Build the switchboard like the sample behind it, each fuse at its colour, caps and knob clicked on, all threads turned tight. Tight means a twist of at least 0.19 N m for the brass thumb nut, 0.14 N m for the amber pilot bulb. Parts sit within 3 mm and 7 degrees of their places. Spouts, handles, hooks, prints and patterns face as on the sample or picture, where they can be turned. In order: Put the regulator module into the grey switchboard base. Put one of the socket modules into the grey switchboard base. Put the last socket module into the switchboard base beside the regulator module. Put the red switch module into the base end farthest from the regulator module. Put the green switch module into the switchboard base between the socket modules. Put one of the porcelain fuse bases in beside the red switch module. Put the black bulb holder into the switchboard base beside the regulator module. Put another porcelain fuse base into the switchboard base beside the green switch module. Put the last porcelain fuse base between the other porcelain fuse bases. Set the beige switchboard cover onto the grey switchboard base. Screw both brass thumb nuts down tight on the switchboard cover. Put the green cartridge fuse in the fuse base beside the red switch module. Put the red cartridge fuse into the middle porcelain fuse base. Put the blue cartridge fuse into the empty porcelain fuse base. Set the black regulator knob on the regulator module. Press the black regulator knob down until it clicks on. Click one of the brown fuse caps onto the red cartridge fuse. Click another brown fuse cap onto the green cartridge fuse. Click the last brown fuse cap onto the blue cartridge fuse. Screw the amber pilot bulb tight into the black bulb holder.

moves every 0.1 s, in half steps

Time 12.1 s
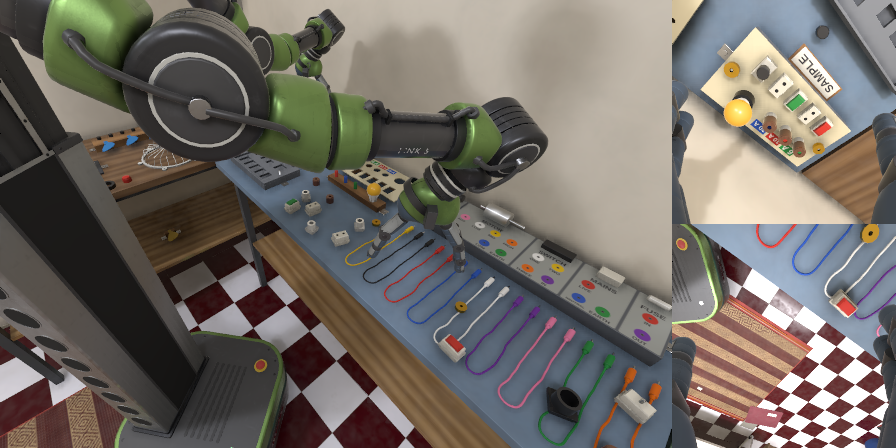C541 R534598344500600500599500484126t500425646i512574647m488574647e468520318 L476595528500600500401500516126t500575645i512426647m488426647e443539452

R490498497t500501500i500499500m500499500 L497498497t500499500i500501500m500501500
R497498486501498497500t500509500i500491500m500491500 L497502493501500502500t500491500i500509500m500509500
R511496472505496492500t500512500i500488500m500488500 L494508485501500504500t500488500i500512500m500512500
R533496442511492483500t500511499i500489499m500489499 L492518469502502510500t500489500i500511500m500511500
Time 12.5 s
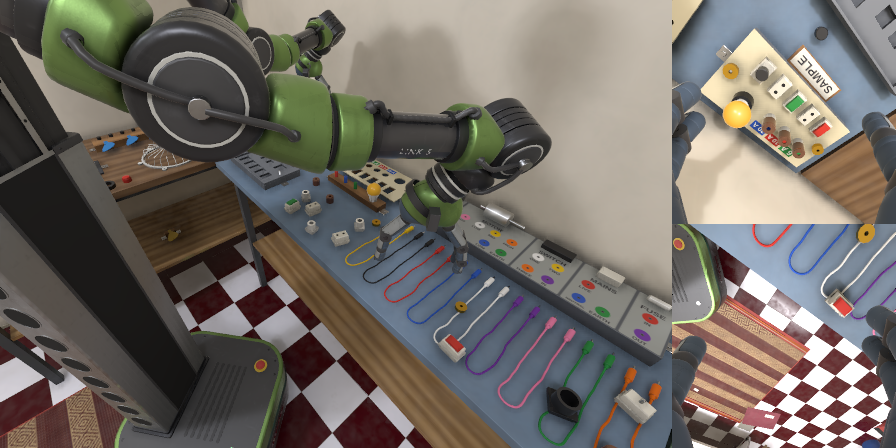C541 R535598342502600501599498486111t500435646i512563647m488563647e468520317 L476596528499600500401499516112t500565646i512436647m488436647e443540452

R555494410514488475500t500510499i500490499m500490499 L489528451503504514500t500489500i500511500m500511500
R569494381516482470500t500511500i500489500m500489500 L486538430505506519500t500489500i500511500m500511500
R577490361517478466500t500512500i500488500m500488500 L482546415508508525500t500489500i500511500m500511500
R572488349514476464500t500512500i500488500m500488500 L479552403512512530500t500489500i500511500m500511500
